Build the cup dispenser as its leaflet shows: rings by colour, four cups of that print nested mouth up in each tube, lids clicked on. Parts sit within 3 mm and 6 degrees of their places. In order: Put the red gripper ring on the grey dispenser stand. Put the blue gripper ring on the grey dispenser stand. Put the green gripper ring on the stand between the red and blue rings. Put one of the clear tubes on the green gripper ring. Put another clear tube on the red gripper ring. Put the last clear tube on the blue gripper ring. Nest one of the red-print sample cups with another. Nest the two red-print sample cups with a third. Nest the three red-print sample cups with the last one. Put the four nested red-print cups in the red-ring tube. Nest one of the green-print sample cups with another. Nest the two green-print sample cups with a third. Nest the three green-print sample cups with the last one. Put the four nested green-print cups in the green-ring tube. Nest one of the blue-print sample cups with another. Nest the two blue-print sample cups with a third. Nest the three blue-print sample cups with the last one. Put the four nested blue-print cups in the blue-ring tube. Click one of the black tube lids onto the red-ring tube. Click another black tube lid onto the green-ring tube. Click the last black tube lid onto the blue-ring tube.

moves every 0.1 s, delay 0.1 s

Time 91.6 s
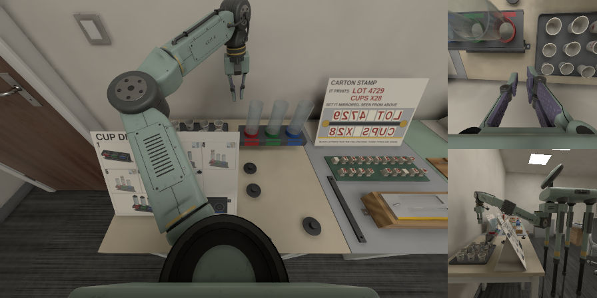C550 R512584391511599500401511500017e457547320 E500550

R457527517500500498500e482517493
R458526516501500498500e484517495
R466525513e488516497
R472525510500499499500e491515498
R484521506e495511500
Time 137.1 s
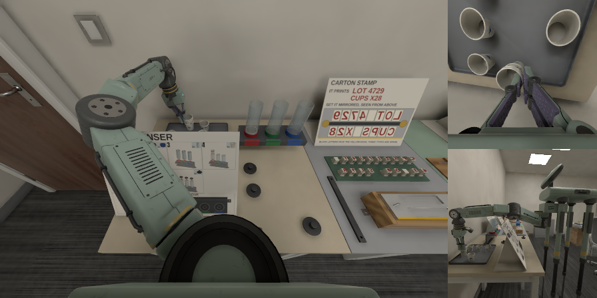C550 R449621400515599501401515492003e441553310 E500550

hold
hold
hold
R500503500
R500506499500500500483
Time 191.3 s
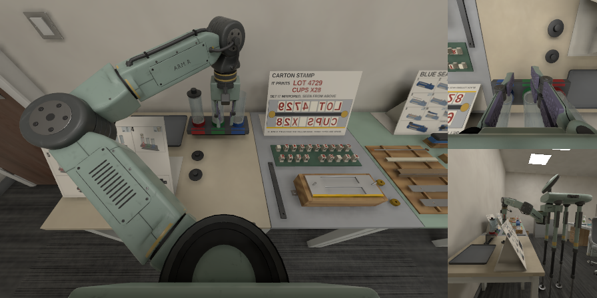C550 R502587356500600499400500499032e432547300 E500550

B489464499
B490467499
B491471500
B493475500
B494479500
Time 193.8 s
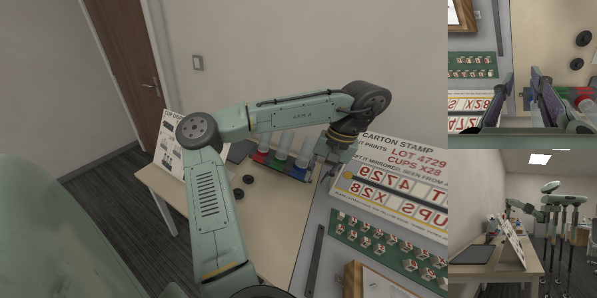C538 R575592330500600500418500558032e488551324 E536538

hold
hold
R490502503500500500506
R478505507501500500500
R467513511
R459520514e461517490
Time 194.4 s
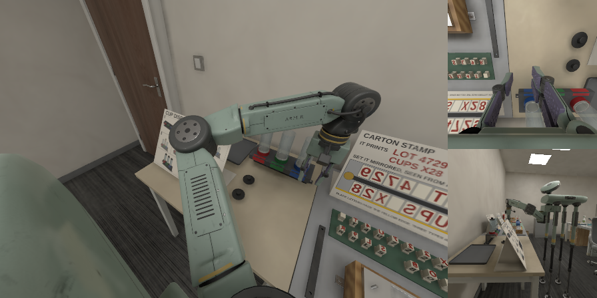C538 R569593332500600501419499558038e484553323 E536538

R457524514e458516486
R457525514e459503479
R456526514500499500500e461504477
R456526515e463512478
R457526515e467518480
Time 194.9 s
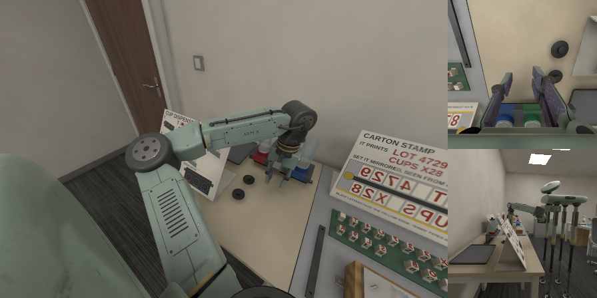C538 R545607339500600500418500557038e462559314 E536538

R456526515e470519480
R457525514e472518479
R459526513e475518479
R466527511e481517483
R476525508e487515488
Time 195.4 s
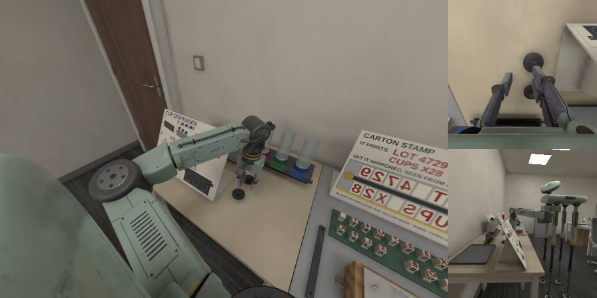C538 R522621347500600500418500557038e446569302 E536538

R485521505e493510493
R492514502
R498506501500500500500
R500502500
hold
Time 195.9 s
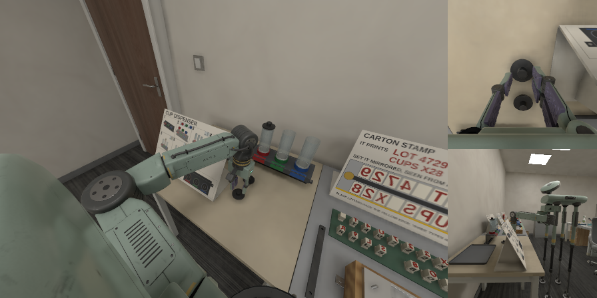C538 R517629349500600500418500557038e442574298 E536538

R500500500
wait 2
R500508501
R500516501
R500517500
R500513500
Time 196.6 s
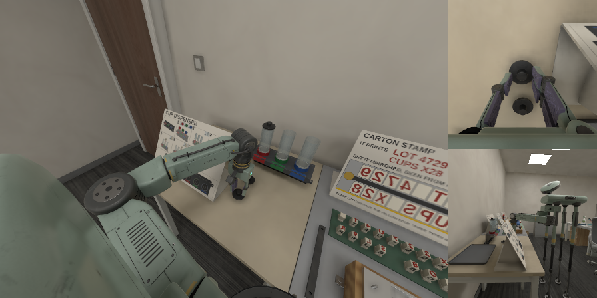C538 R517634349500600500418500557038e442576299 E536538

R500507500
hold
hold
R500499500500500500475
hold
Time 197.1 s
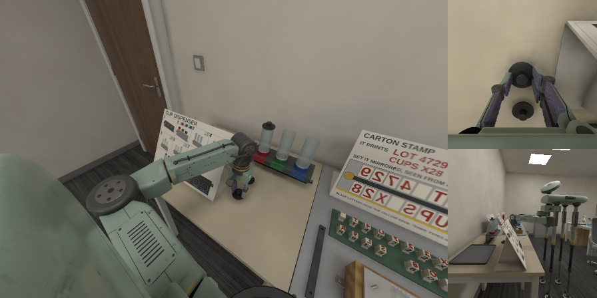C538 R517636349500600500418500557038e441578299 E536538

R500500500
hold
hold
hold
hold
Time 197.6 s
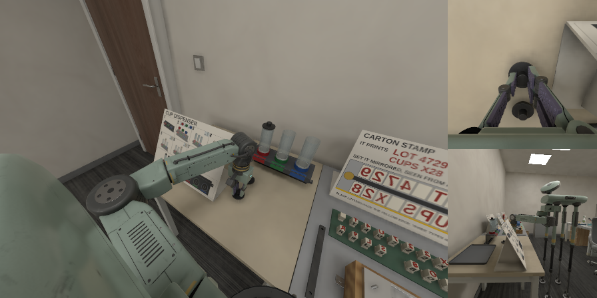C538 R517636349500600500418500557020e441578299 E536538

R500500500500500500492
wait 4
R503489502
R507477504
R515466509e513479513
R521459513e521475519
R526455516e525474521
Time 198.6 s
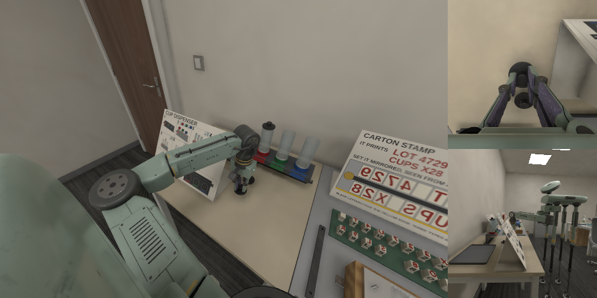C538 R520627351500600500418500557020e444574302 E536538

R527456517e528476521
R527456517e529475519
R527456516
R528456517
R527457517
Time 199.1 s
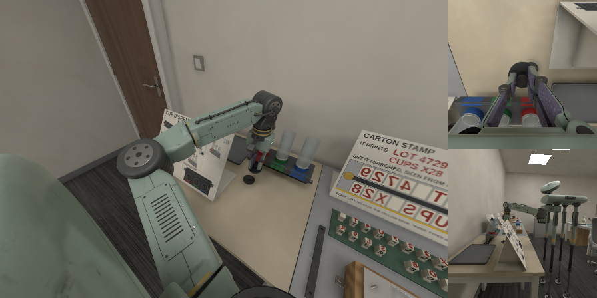C538 R534603360500600500418500557020e459560313 E536538

R527456517e536474512
R527457516
R527458516
R526463517
R529468519
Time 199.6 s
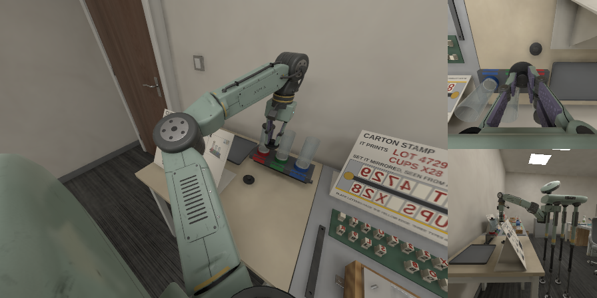C538 R549579369500600499418501557020e479548320 E536538

R532475519e547485506
R531489519e543491505
R528501518
R520509514
R511512508
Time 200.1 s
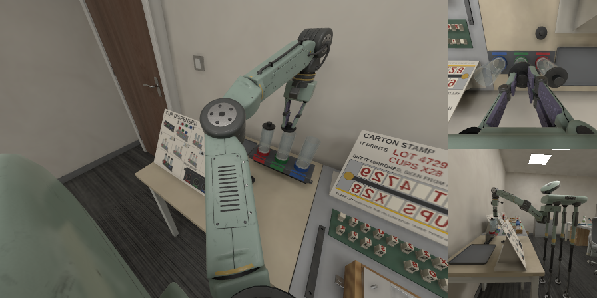C538 R565569379500600499418501557020e503543324 E536538

R504508503
R500503501
hold
hold
hold
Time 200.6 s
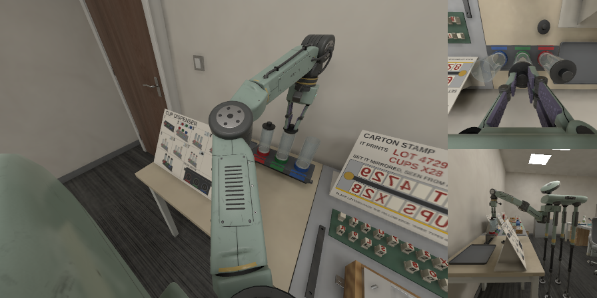C538 R568572381500600500418500557020e506545325 E536538

R500501500
R499503500
R499505500
R500505500
R500505500
R500505500
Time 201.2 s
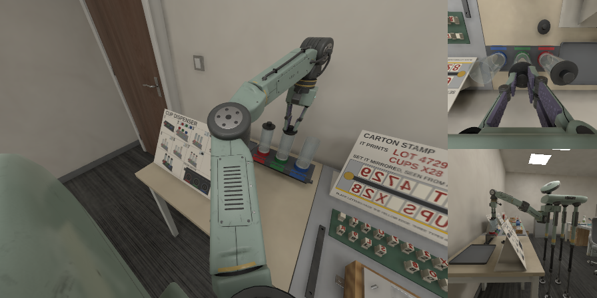C538 R568574381500600500418500557020e505546325 E536538

R500505501
R500505500
R500505500
R500506500
R500508500
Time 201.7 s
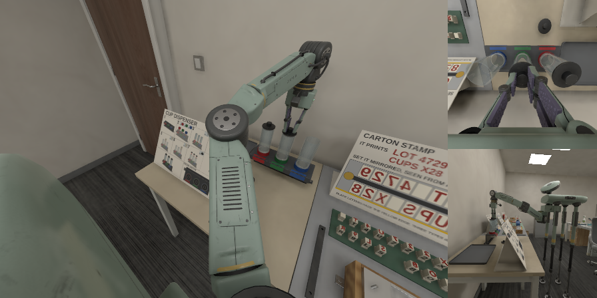C538 R568576381501600500418500557020e504547325 E536538

R500511500
R500513501
R500501501
hold
hold
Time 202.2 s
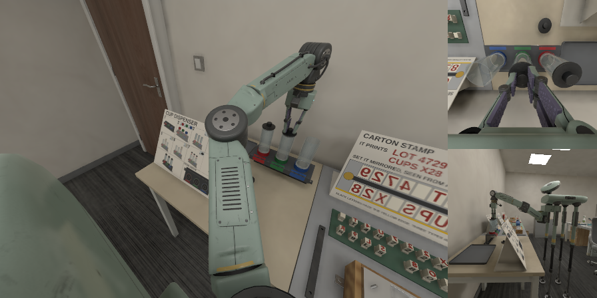C538 R568576381501600500418500557020e504547326 E536538

hold
hold
hold
R500500500500500500512
hold
hold
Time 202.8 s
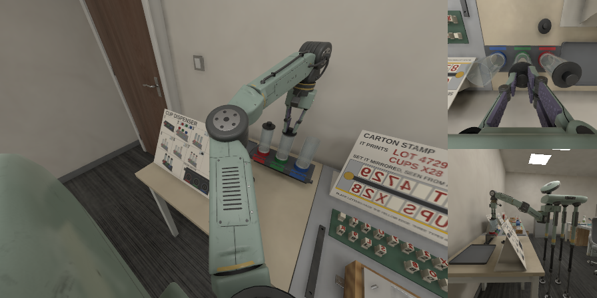C538 R568576381500600500418500557020e504547325 E536538

hold
hold
hold
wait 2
R496493499
R491487498500500500506
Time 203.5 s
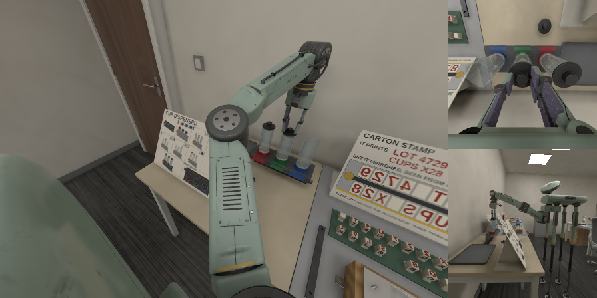C538 R567576381500600500418500557032e504547325 E536538

R484485496
R478488493
R470499491e468498494
R465511490e460504493
R470520492e464510495
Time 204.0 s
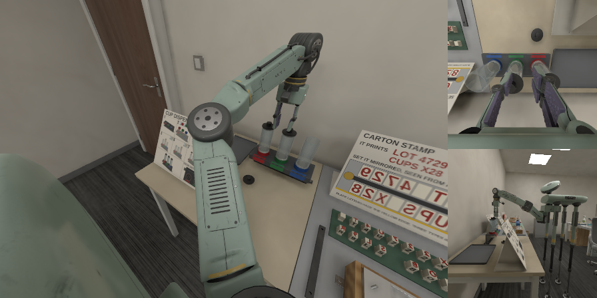C538 R556572378500600501418500557038e495545323 E536538

R478525494e472514498
R484531495e476515498
R484537496e476518498
R483543496e474523497
R482546495e474524496
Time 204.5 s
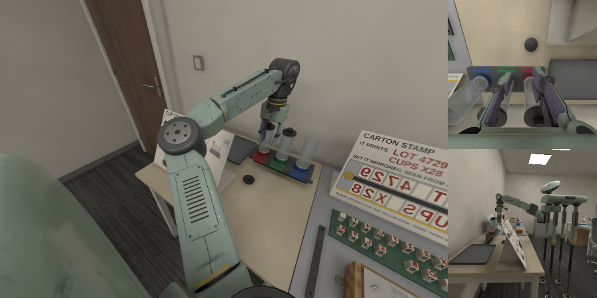C538 R544588374500600500418500557038e478553321 E536538

R481548494e474524494
R481548494e475525493
R481550494e477526493
R482548495e479525492
R486541496e485522494
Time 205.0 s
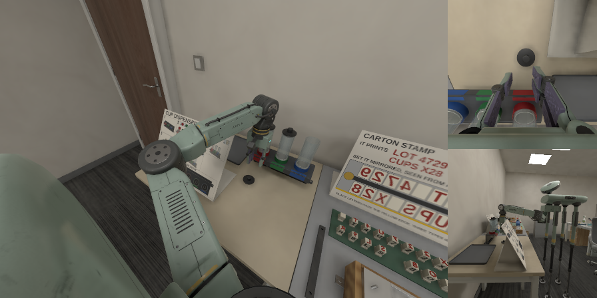C538 R534615371500600500418500557038e464566317 E536538

R491534498e489517495
R495524499
R497516499
R499508500
R500502500
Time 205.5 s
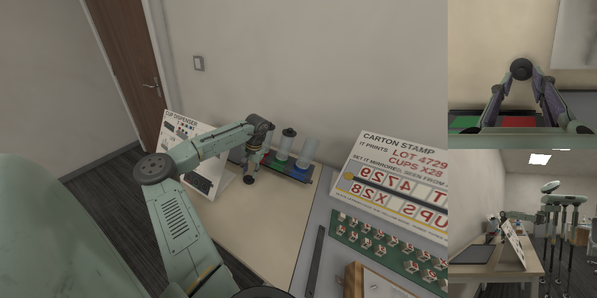C538 R530630370500600500418500557038e459575315 E536538

hold
hold
hold
Re500492499
Re502476498
Re503464496
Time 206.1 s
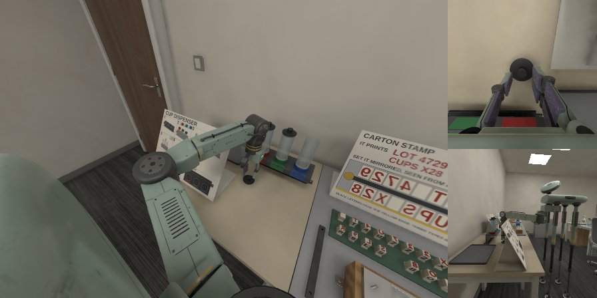C538 R531630370500600500418500557038e459574315 E536538

Re505461495
Re507462494
Re509465494
Re512465494
Re514467494
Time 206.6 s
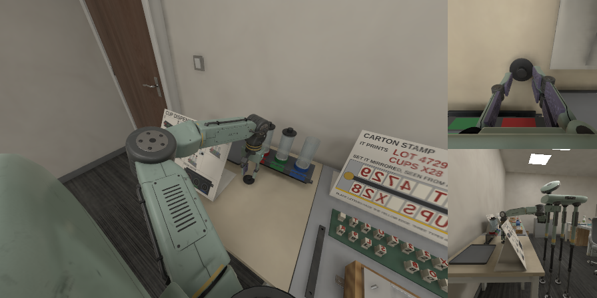C538 R530629370500600500418500557038e462554312 E536538

Re515469494
hold
Re504493499
hold
hold
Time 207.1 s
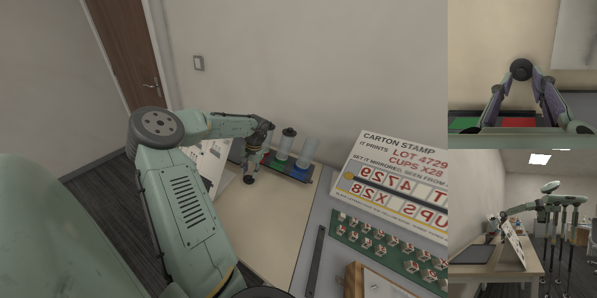C538 R530629370500600500418500557038e468542310 E536538

hold
R500509499e496510503
R500517498e493519506
R500518499e493521506
R500512500e495515504
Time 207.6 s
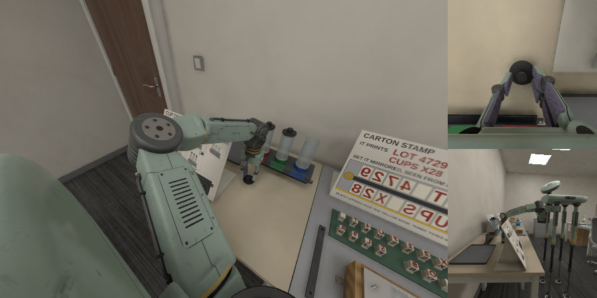C538 R531634370500600500418500557038e466546311 E536538

R500507500e497509502
hold
hold
R500499500500500500490
R500500500500500500475
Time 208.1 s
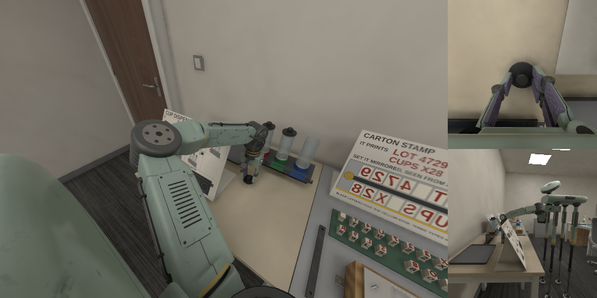C538 R531636370500600500418500557038e465550313 E536538

R500500500
hold
hold
hold
hold
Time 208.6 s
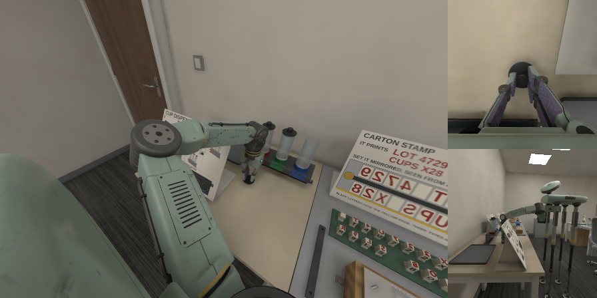C538 R531636370500600500418500557020e465550312 E536538

R500500500500500500492
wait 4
R502489500e498502500
R505477500e496505500
R510464500e497509502
R515455499e502512506
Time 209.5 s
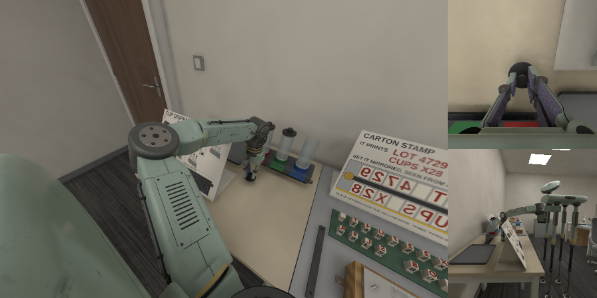C538 R532630370501600500418500557020e464551312 E536538

R518452499e510501507
R520451499e514495507
R521451499e518493508
R521452499
R521451499
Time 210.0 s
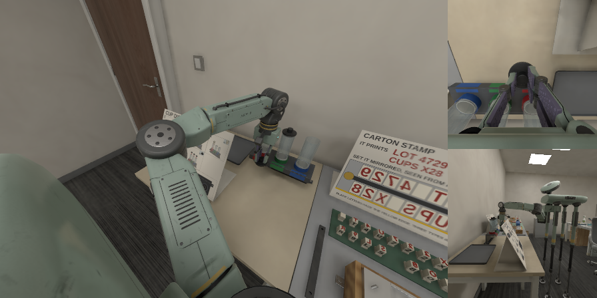C538 R542603369501600500418500557020e468552315 E536538

R521451499e525478503
R521451499e527476501
R521452499e528478501
R521459499e527482501
R522466499
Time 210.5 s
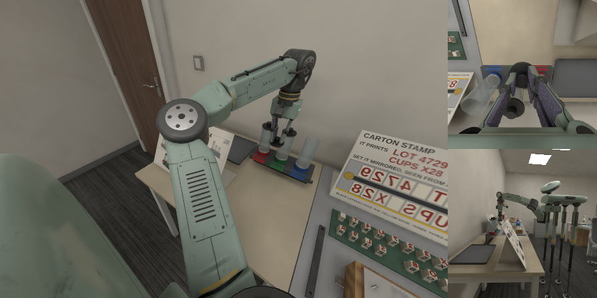C538 R553577369501600500418500557020e482541317 E536538

R528476499
R537482499
R546491499e543495506
R550498498e545498505
R544505498e537502504
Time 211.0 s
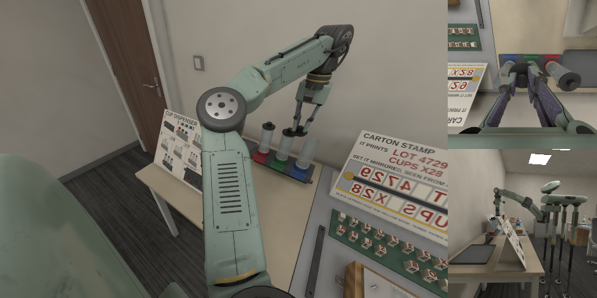C538 R573567368500600499418500557020e500536319 E536538

R533511499
R521513500
R511512500
R504507500
hold
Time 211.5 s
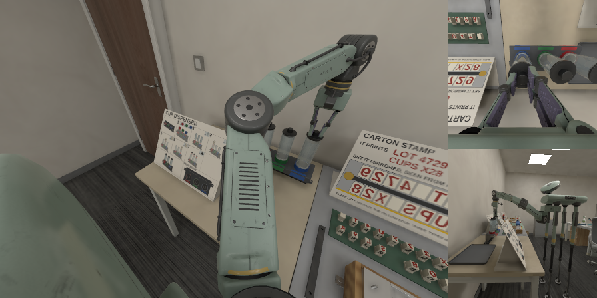C538 R586572368500600500418500557020e513538322 E536538

hold
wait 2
R500501500
R499503500
R499504500
R500504500
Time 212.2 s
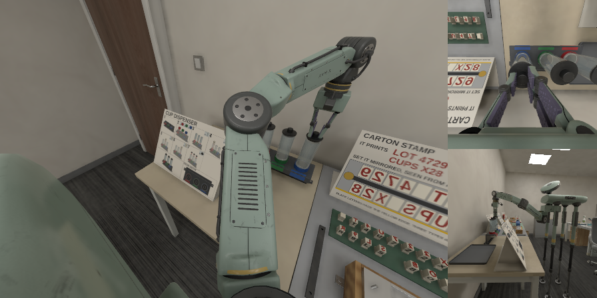C538 R586573368500600500418500557020e513539322 E536538

R500505499
R500505499
R500505500
R500505500
R500506500
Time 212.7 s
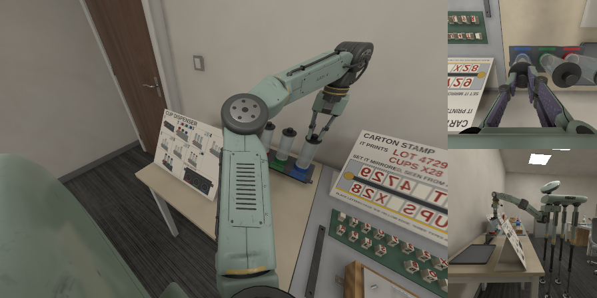C538 R586576368500600500418500557020e512540323 E536538

R500506500
R500508500
R500510501
R500512501
R500501501
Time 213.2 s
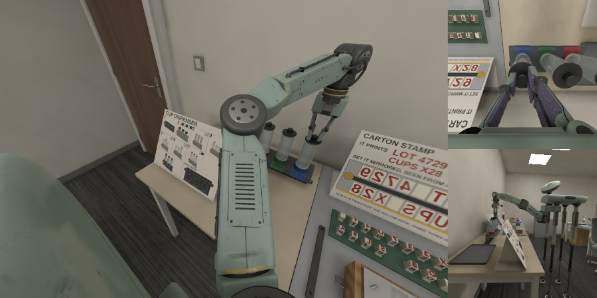C538 R586577368501600501418500557020e511541323 E536538

hold
hold
R500500499
hold
hold
R500500500500500500512
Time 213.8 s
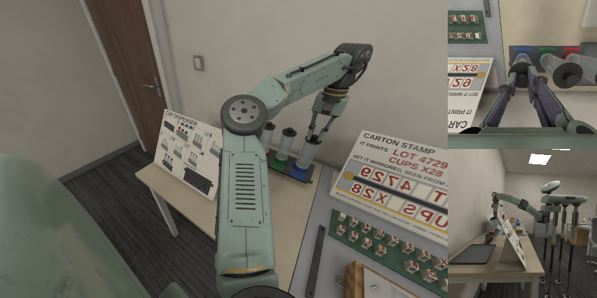C538 R586576368501600500418500557020e511541323 E536538

hold
hold
hold
hold
hold
R499494498
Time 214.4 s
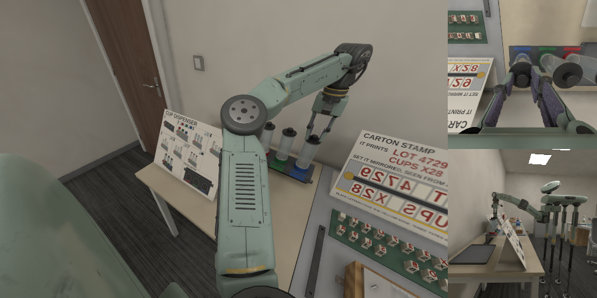C538 R586576368501600500418500557032e511541323 E536538

R498488497499500501500
R496483494
R495480490500500500540
R490477483500500500540e488485492
R486476477500500500540
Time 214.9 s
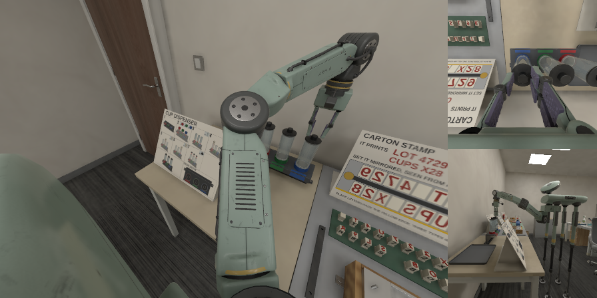C538 R584570365500600500418500557033e511538321 E536538

R485482476500500500540e481493495
R487490479500500500534e483503500
R491498485
R493502490
R497503495
